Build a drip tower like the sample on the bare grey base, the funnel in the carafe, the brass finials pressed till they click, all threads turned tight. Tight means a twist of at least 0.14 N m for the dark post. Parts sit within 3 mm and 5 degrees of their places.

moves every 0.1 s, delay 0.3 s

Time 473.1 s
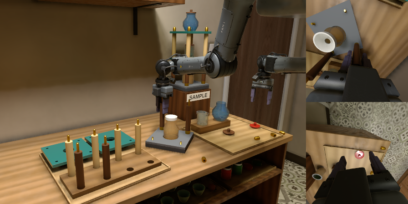C516 R647591568500600500577500436072e681529486 L512594535500600501420500560032e560527471

L500500501500444500500e500500499
L501500500500447500468e500500500
L500500499500467500500
hold
hold
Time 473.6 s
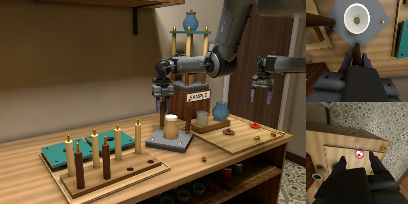C516 R647591568500600500577500436072e681529486 L512594534500600500411500454032e560526471

hold
hold
hold
hold
L500500500500524500500
L500500500500548500500
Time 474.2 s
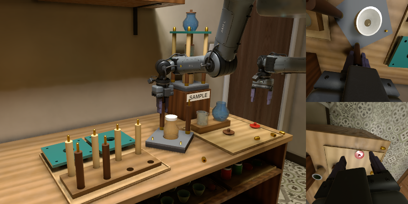C516 R647591568500600500577500436072e681529486 L512594535500600500413500451023e560526472

L500500500500556500500
L500500500499557500500
L500500500499557501500
L500500500499557501500
L499500500499557501500
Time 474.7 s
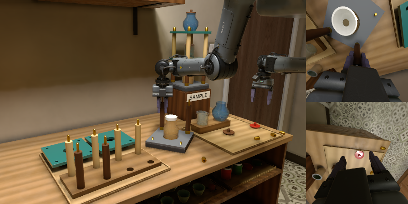C516 R647591568500600500577500436072e681529486 L512594535500600501404500527023e559529464

L499500500499557501500
L499500500499557501500
L499500500500556501500
L499500500500556501500
L499500500500556501500
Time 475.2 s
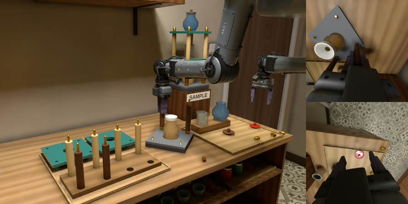C516 R647591568500600500577500436072e681529486 L512594535501600500491500600023e558530458

L500500500500556501500
L500500501500556501500
L500500501500556501500
L500500501500557501500
L500500501500557501500
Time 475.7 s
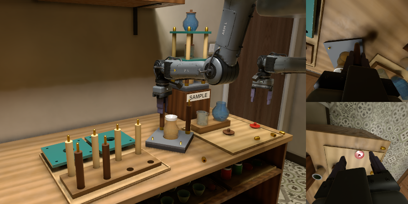C516 R647591568500600500577500436072e681529486 L512594535500600500577500563023e556531456

L500500501501556500500e489497503
L500500501501556500500
L500500501500556501500
L500500501500556500500
L500500500500556500500
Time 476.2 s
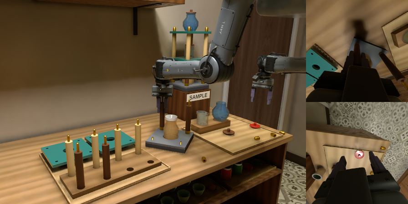C516 R647591568500600500577500436072e680529486 L512594535500600500592500460023e552529458

L500500500500556500500
L500500501500556500500
L500500500500556500500e483495501
L500500500500556500500e494499499
L500500500500557500500e498501499
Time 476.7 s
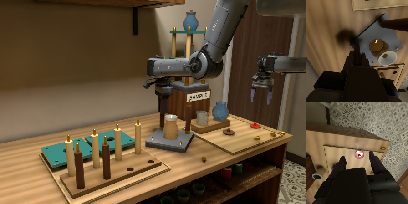C516 R647591568500600500577500436072e680529486 L512594535500600500508500400023e542526461

L500500500500557500500e499501499
L500500500500557500500e499500499
L500501499500555500500e500500500
L500501500500534500500
L500500500500512500500
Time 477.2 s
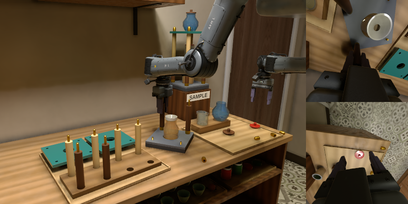C516 R647591568500600500577500436072e681529486 L512594534500600500416500445023e540526461

L500500500500503500500
hold
L500500500500501500527
hold
hold
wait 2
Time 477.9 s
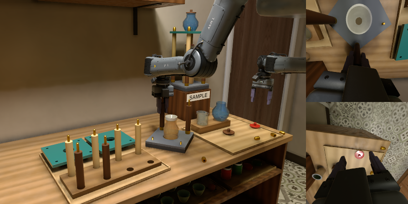C516 R647591568500600500577500436072e681529486 L512594535500600500404500473023e540526461

hold
hold
hold
L500500500500475500500e514505497
L500500500500450500500
L502501499500443500500
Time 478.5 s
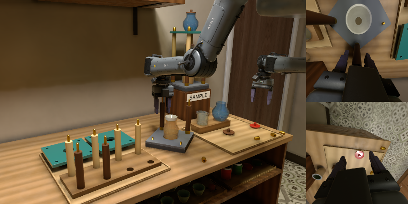C516 R647591568500600500577500436072e681529486 L512594535500600500404500473050e540526461

L500499500500445501500
L499493500500457500500
L500485500500469500500
L500475501500464500500
L500467500500453500500
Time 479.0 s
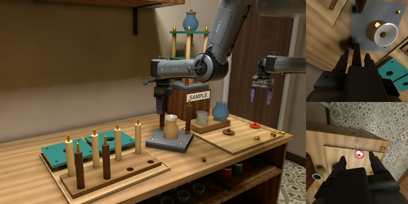C516 R647591568500600500577500436072e681529486 L512593534500600500465500406050e550529459

L500462500499448500500
L499463496499448500500
L490472480500459501500
L481485460500472500500e509505480
L475496447499477500500e508505476
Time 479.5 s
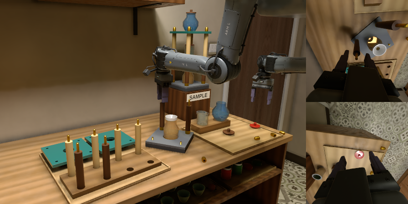C516 R647591568500600500577500436072e681529486 L512575534500600500550500413050e561530461

L473501443499477500500
L472503443500476500500
L472503443500475500500
L472503442499473500500
L472503443499473501500
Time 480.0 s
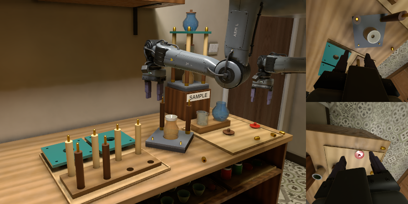C516 R647591568500600500577500436072e681529486 L499572507501600501586500448050e567532450

L472503443499473501500
L472502442499472500500
L472502443500473500500
L472502444500473501500
L472503443499474501500
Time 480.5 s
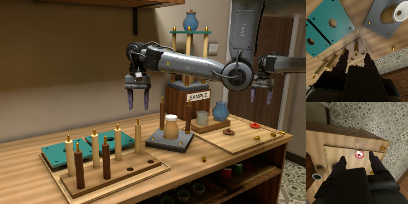C516 R647591568500600500577500436072e681529486 L483573475501600500600499499050e567532445

L472503443499476500500
L473502445500478500500
L475502449500481500500
L481505462499487500500
L488508477499493501500
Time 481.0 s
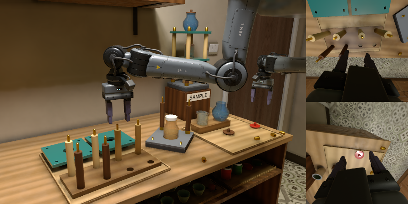C516 R647591568500600500577500436072e681529486 L467575443500600501589499546050e557532442

L495506490
L500502498500499500500
hold
hold
hold
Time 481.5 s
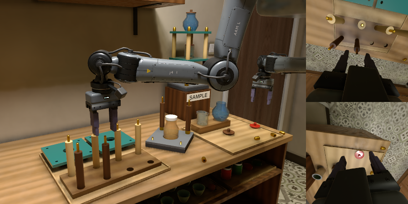C516 R647591568500600500577500436072e681529486 L461577431500600501582500558050e551531440

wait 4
L500508500
L500518500
L501527500
L500533500499500500500
L500533500
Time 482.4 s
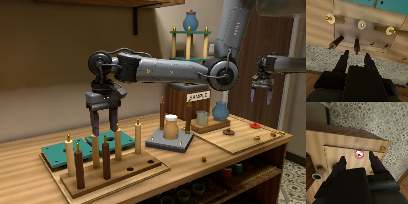C516 R647591568500600500577500436072e681529486 L461580431500600500582500558050e551531440

L500529500
L500522500
L500513500
L500506500
hold
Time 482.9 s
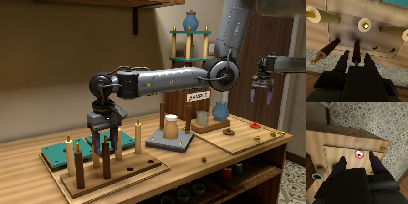C516 R647591568500600500577500436072e681529486 L462596431501600500582500558050e551531439

hold
L500500500500500500460
L500500500500500500460
L500500500500500500460
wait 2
L500500500500500500460
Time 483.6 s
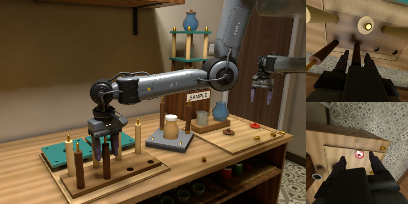C516 R647591568500600500577500436072e681529486 L462599431500600500582500558050e551531439

L500500500500500500473
hold
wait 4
L500494500
L500487500
L500480500
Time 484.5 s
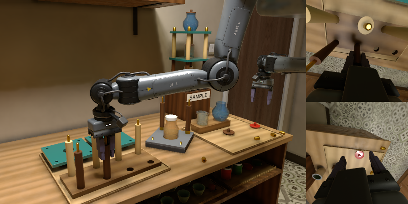C516 R647591568500600500577500436072e681529486 L462599431500600500582500558023e551531439

L502475503500497500500
L517477515500481500500
L534485529500463500500
L544494536500453500500
L546498537500448500500
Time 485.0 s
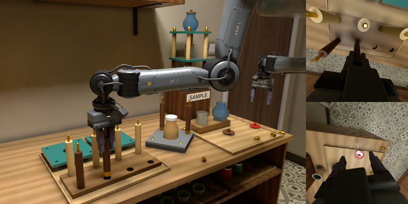C516 R646591568500600500577500436072e681529486 L464588434500600500574500568023e555532440

L543498536500447500500
L542499536501446499500
L541499535501446499500
L540499534500446500500
L540499533500445500500
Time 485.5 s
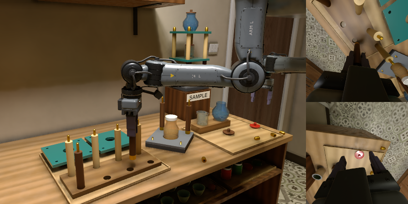C516 R647591568500600500577500436072e681529486 L487586452500600499496501600023e575532432

L541499534501446500500
L541499535501447500500e481496475
L541499536500448499500e470496479
L541498536500451499500e465497486
L541498536500455500500
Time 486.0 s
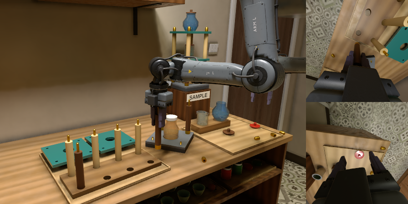C516 R647591568500600500577500436072e681529486 L510585471500600500412500547023e573529417

L531503526500468500500
L518506516500482500500e502503507
L508504509500492500500
L502502503500498500500
hold
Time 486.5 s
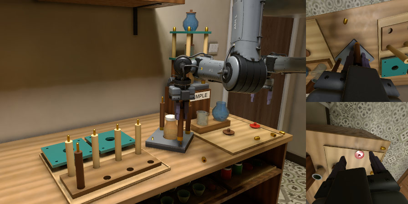C516 R647591568500600500577500436072e681529486 L531586488500600500405500469023e561528414

hold
L498502505e506502505
L495504510e510503510
L496505509e509503510
L498505504e509502507
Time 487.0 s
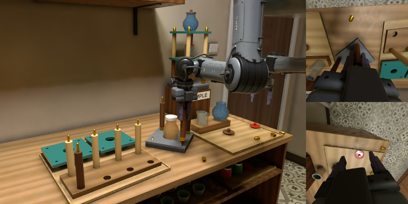C516 R647591568500600500577500436072e681529486 L532587489500600500406500467023e563529416

L500506501e510502505
L500507500e511502506
L500509500e513502508
L499509500e515501509
L500506500e510501506
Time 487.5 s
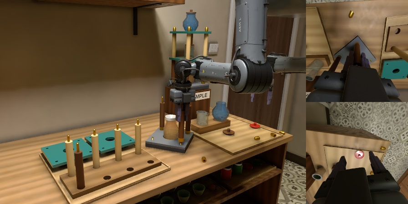C516 R647591568500600500577500436072e681529486 L531590492500600500405500467023e569530420

Le505501503
hold
hold
L500503500500524501500
L500503500500548501500
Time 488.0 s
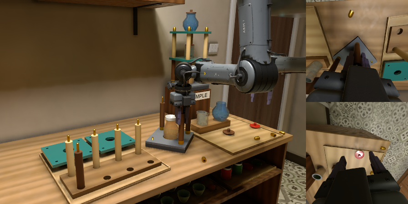C516 R647591568500600500577500436072e680529486 L531592492500600500405500467023e572530422

L499503500500556501500
L499503500500557501500
L499503500500557501500
L499503500500557501500
L499503500500558501500
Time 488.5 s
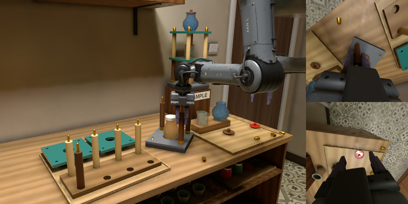C516 R647591568500600500577500436072e680529486 L531592492500600500406500534023e576529419

L499503500500557501500
L499503500500557501500
L499503500500557501500
L499503500500558501500
L499503500501558501500
